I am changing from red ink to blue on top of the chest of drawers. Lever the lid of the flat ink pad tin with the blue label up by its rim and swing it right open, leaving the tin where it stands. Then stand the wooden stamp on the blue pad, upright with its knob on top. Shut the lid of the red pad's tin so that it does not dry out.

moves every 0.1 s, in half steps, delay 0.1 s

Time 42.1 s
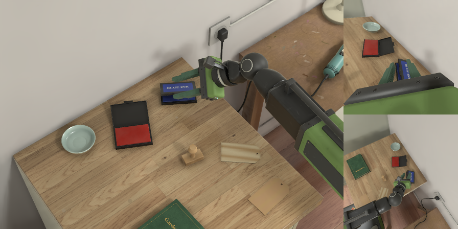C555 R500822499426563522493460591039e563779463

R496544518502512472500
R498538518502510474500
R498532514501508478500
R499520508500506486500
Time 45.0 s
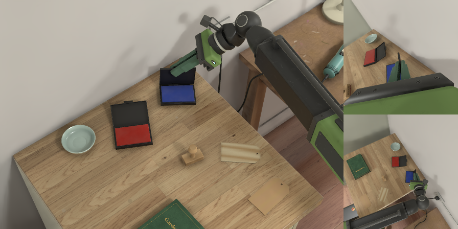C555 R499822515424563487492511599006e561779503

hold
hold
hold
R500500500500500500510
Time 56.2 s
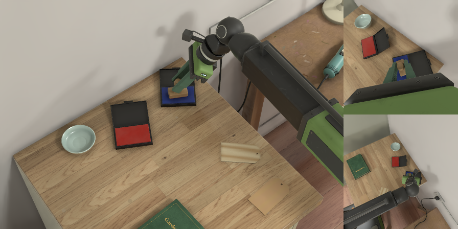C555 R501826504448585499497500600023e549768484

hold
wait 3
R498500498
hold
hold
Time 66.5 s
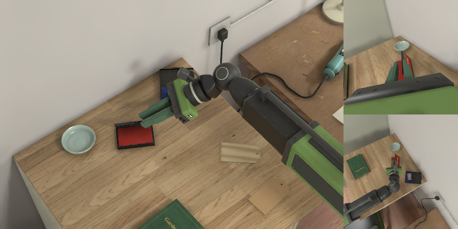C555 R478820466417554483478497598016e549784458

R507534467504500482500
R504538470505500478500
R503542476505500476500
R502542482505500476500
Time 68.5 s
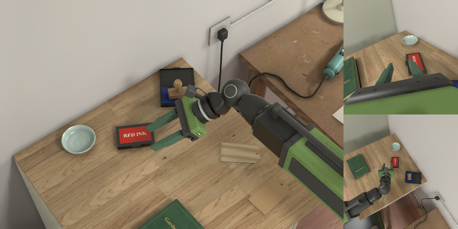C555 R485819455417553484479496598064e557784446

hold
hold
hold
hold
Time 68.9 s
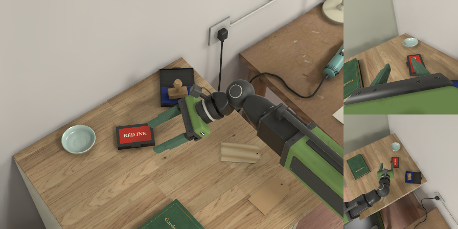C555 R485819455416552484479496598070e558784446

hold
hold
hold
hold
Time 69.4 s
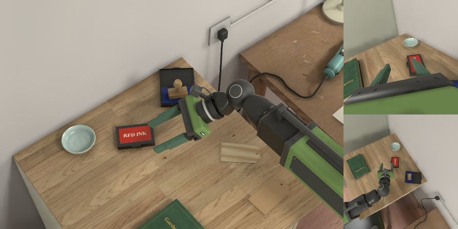C555 R485819455416552484479496598070e558784446

done
